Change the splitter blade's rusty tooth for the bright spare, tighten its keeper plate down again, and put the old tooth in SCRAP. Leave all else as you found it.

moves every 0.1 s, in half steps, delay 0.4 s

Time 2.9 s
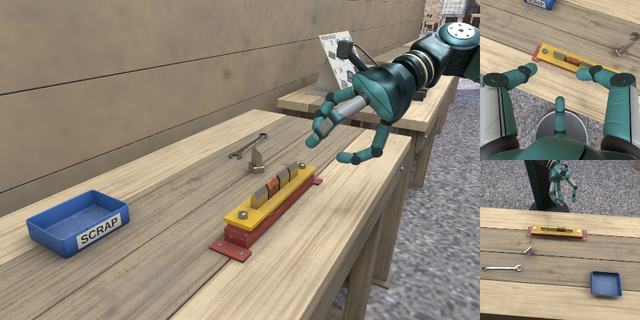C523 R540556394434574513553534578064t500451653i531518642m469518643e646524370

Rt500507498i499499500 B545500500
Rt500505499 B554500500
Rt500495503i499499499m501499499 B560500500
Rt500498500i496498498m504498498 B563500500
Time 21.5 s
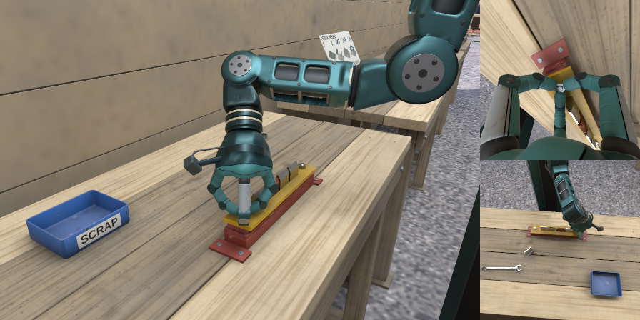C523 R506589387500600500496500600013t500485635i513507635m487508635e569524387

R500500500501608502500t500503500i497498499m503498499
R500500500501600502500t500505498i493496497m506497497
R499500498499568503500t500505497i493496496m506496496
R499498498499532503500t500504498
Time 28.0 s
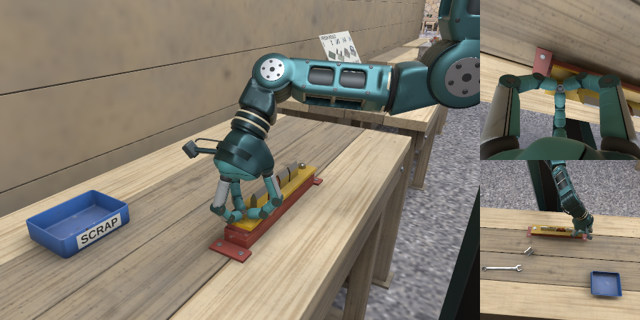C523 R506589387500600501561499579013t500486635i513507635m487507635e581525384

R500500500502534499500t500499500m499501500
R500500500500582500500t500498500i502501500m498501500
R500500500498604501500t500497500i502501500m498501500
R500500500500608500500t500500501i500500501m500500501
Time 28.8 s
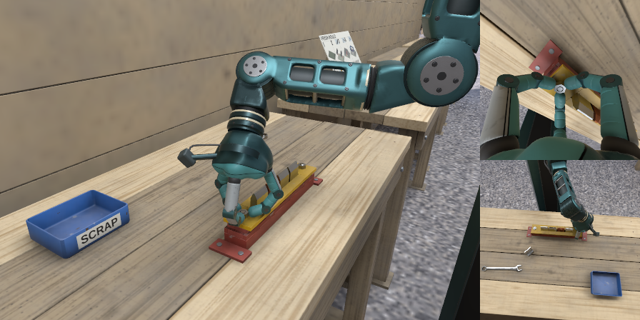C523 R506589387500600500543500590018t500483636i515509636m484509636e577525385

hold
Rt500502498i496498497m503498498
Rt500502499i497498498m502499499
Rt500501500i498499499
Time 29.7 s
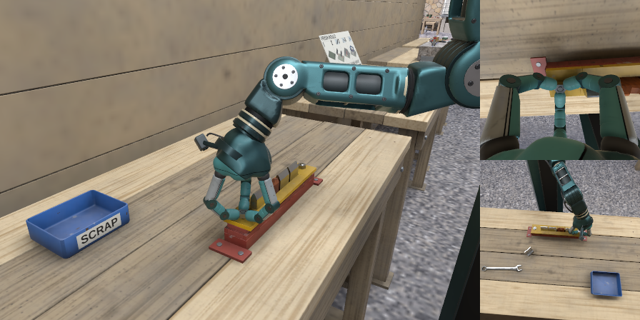C523 R506589387500600500592500540014t500485636i513508636m486508636e587525383

R500500500500392500500t500502499m501500499
R500500500500398500500i498499499
R500500500499432498500t500501500i499500500m501500500
R500500500499476498500t500499500i501500500m499500500
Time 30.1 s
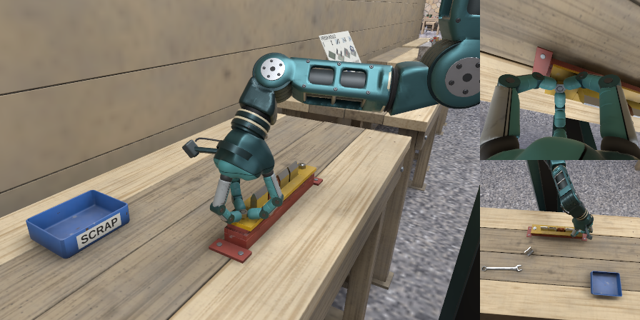C523 R506589387500600501561499579015t500484636i513508637m486508636e580525384

R500500500500534500500t500498500i501501500m499501500
R500500500500582500500t500497500i502501500m498501500
R502500499500604500500t500497500i503502500m498501500
R502498499500608500500t500502500i499499500m502499500
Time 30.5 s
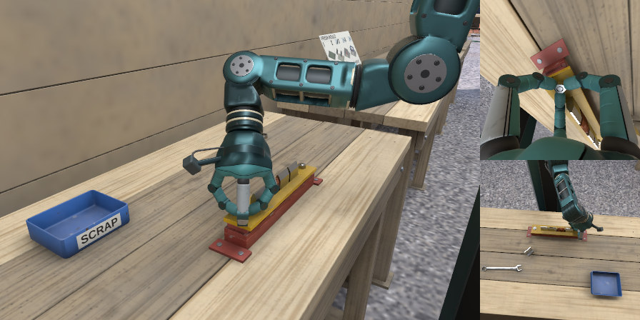C523 R506589387500600500498500600015t500485636i513508636m486508636e569524387

R500500500501608502500t500503499i497498499m502499499
R500500500501602502500t500502500i498499500m501499500
R499500498499566503500m501499500
R499498498499524503500t500502499i497499498m503498498
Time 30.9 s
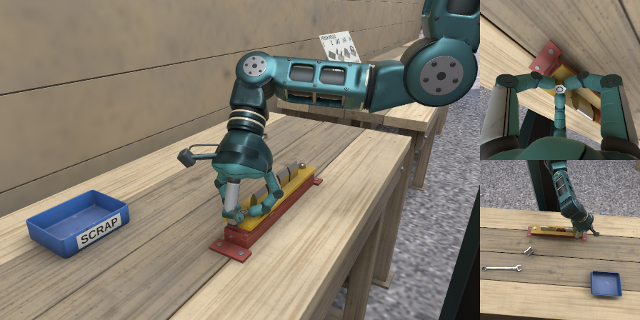C523 R506589387501600500543499590020t500482636i515509636m484509636e577525385

R500500500500466500500t500503498i495497497m505497497
R502500499502418499500t500504498i494497496m506497496
R500500500500396500500t500503498i496498497m504498498
R500500500500392500500i496497497
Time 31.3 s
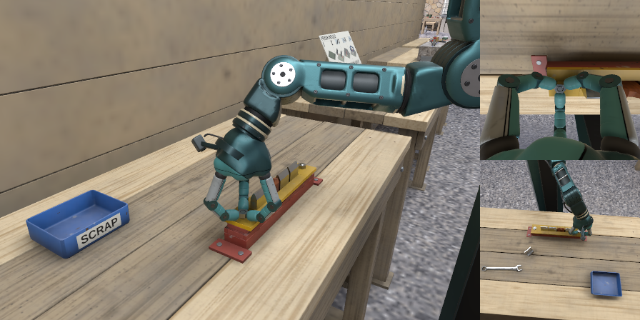C523 R506589387500600500590500544016t500484636i514508636m485509636e586525383

R500500500500392500500
R500500500499398498500t500502499i497498498m503498498
R500500500499432498500t500501500i499499500m501499500
R500500500499476498500t500499500i501500500m499500500
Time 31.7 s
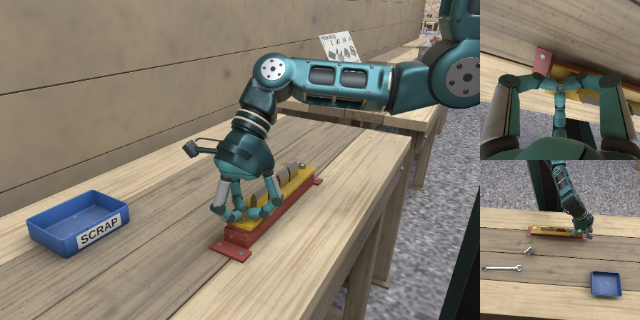C523 R506589387500600501561499579013t500485635i513508636m487507635e581525384

R500500500500534500500t500498500i501501500m499501500
R500500500500582500500t500498500i502501500m498501500
R500500500500604500500t500497500i503501500m498501500
R500500500500608500500t500501501i499500501m501499501
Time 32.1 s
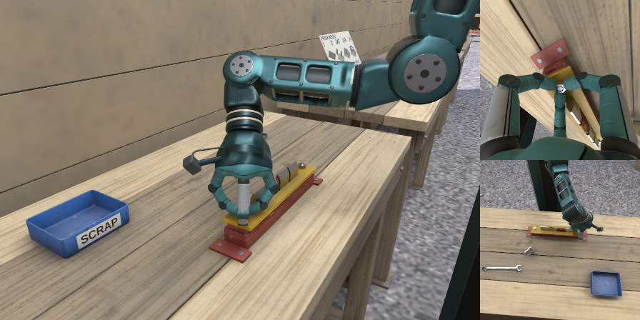C523 R506589387500600500498500600014t500485635i513508636m487508635e569524387

R500500500501608502500t500502500i497498499m502499499
R500498500501600502500t500504498i494497497m505497497
R499498498499568503500t500505497i493496496m506496496
R499500498499524503500i495497497
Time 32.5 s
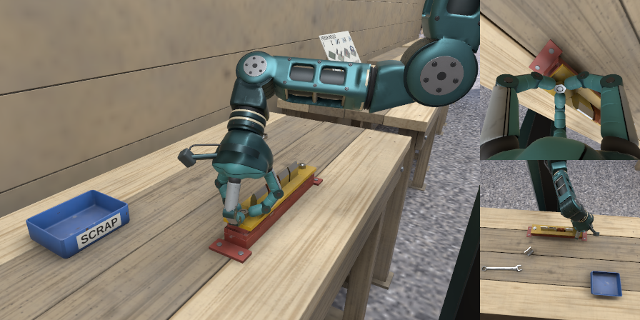C523 R506589387501600500543499590019t500482635i515509636m485509635e577525385

R500500500500466500500i495497497
R500500500502418499500
R500500500500396500500
R499500498500392500500
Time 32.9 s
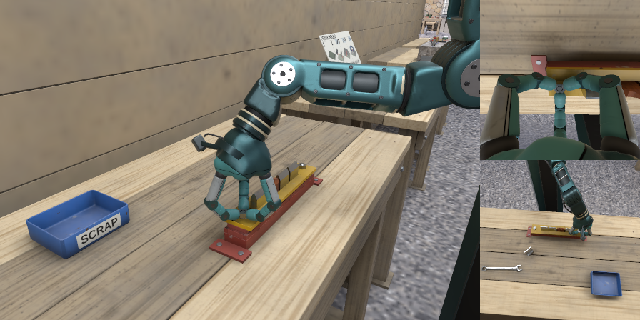C523 R506589387500600500590500544014t500485635i513507635m487508635e587525383

R500500500500392500500t500503499m504498498
R500500500499398498500t500502499i497498498m503498499
R500500500499432498500t500501500i499499500m501499500
R500500500499476498500t500499500i501500500m499500500
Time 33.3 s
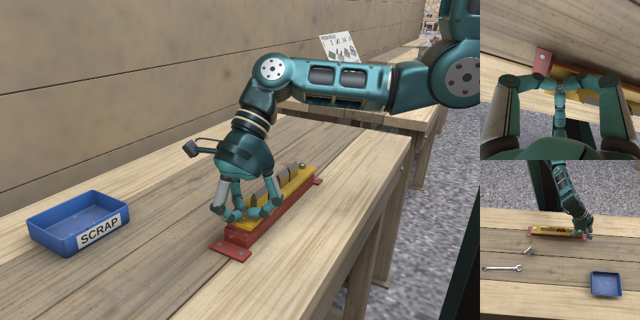C523 R506589387500600501561499579013t500485635i512507635m487508635e581525384

R500500500500534500500i501501500
R500500500500582500500t500498500i502501500m498501500
R502500499500604500500t500497500i502501500m498501500
R500500500500608500500t500500501i500500501m499500501
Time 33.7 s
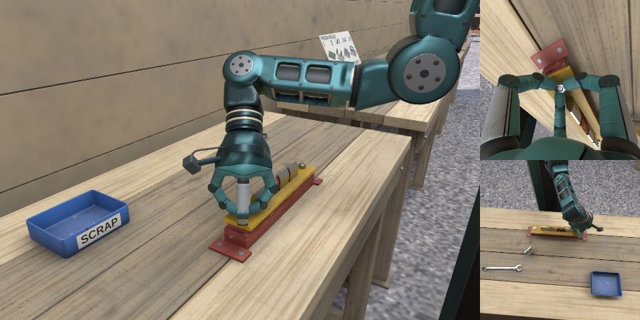C523 R506589387500600500498500600013t500485635i513507635m487508635e569524387

R500500500501608502500t500503500i497498499m503498499
R499500498501602502500t500505498i494496497m506497497
R499498498499568503500t500505497i493496496m507496496
R499498498499524503500m505497497
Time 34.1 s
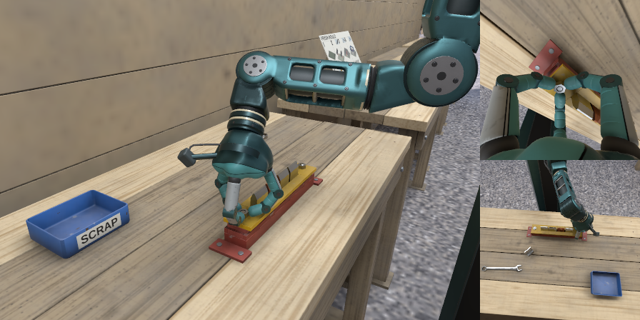C523 R506589387501600500543499590018t500482636i515509636m485509635e577525385

R500498500500466500500t500504498m505497497
R500500500502418499500t500502500i497498498m503498499
R500500500500396500500m502499499
R500498500500392500500
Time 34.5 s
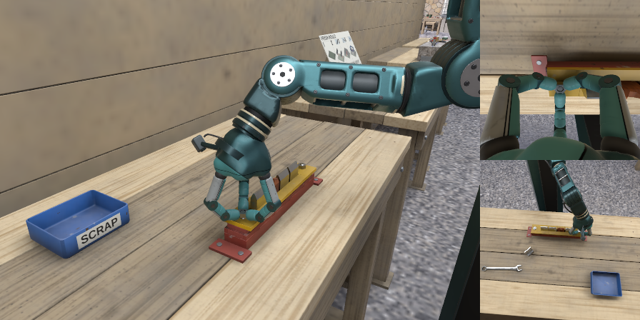C523 R506589387500600500590500544013t500485635i513507636m487508635e586525383

R500500500500392500500t500501499
R500500500500398500500t500501499i498499498m502499499
R500498500499432498500t500501500i499500500m501500500
R500500500499476498500t500499500i501500500m499500500
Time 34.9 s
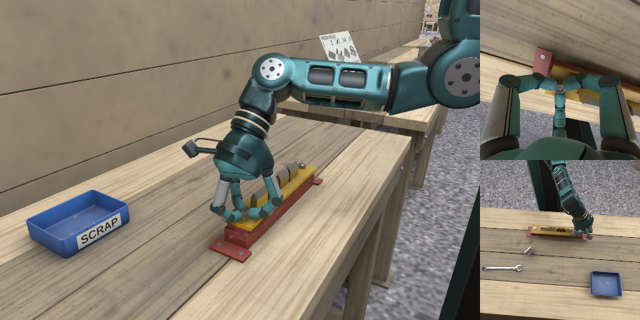C523 R506589387500600500561500579013t500485636i513507636m487508635e580525384

R500500500500534500500i501501500
R500500500500582500500t500498500i502501500m498501500
R500500500500604500500t500497500i502501500m498501500
R500500500500608500500t500500501i499500500m500500501
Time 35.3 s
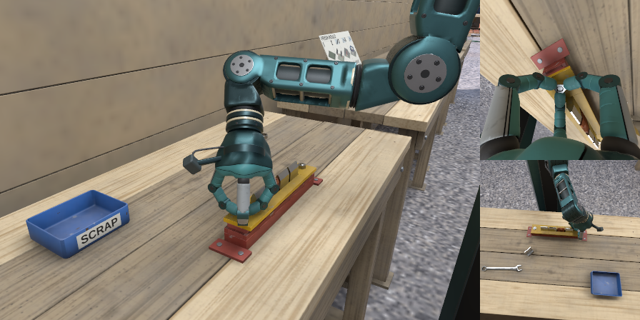C523 R506589387500600500498500600014t500485636i513508636m486508636e569524387

R500500500501608502500t500503499i496498498m503498498
R500500500501600502500t500506498i494496497m506496497
R501498497499568503500t500506497i493496496m507496496
R499498498499532503500
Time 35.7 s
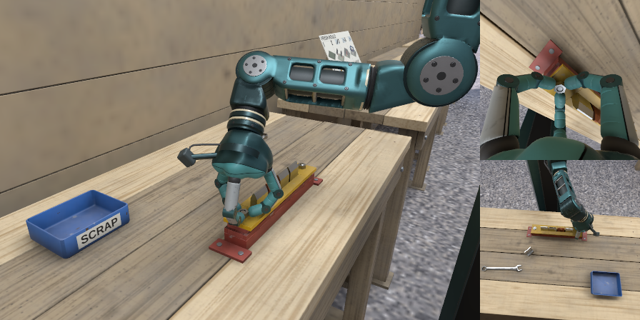C523 R506589387501600500543499590019t500483636i515509636m484509636e577525385

hold
Rt500502499i496498498m504498498
Ri497498499m503499499
Rt500501499i498499499m502499499
